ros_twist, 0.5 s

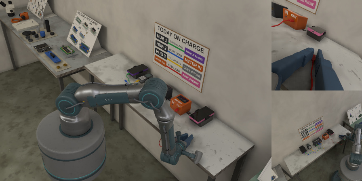R 621 -177 869, 81 52 -28, 56 -82 11, 10. Base. Camera -99 -1096 2024, 31 74 -59, 93 -38 1

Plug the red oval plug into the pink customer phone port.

twist: {linear: {x: 0.000, y: 0.000, z: 0.054}, angular: {x: 0.00, y: 0.00, z: 0.00}}
gripper: {position: 0.006}
cmd_vel: {linear: {x: 0.000, y: 0.000}, angular: {z: 0.000}}
